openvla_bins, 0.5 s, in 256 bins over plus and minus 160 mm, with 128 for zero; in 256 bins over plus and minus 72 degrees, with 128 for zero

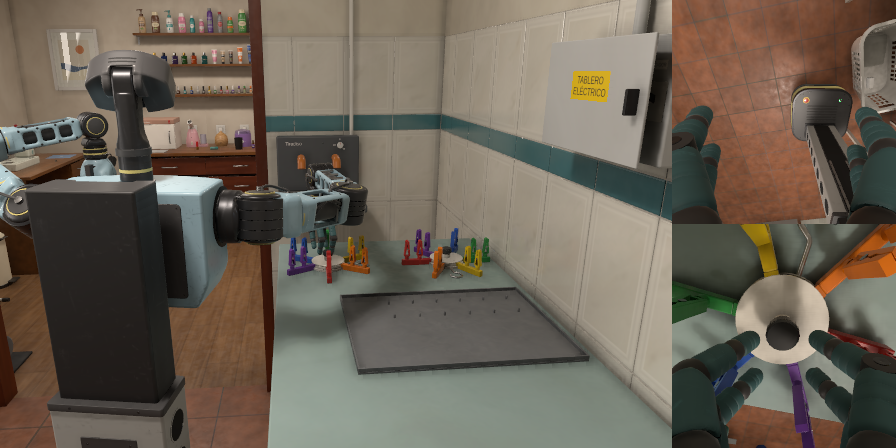R -40 68 1599, 2 96 28, 34 26 -90, 39, tips 19 -27 131, 19 28 131, -19 27 131, -19 -27 131. L -633 -46 1436, 1 96 28, 100 2 -10, 112, tips 19 66 131, 19 -66 131, -19 -66 131, -19 66 131. Base. Camera 582, -1 -96 -28

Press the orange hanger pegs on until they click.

169 103 106 129 184 145 66 128 131 128 128 124 128 128 125 128 128 132 128 128 128 128 128 128 128 255 128 128 128 128 128 128 128 128 128 128 128 128 128 128 128
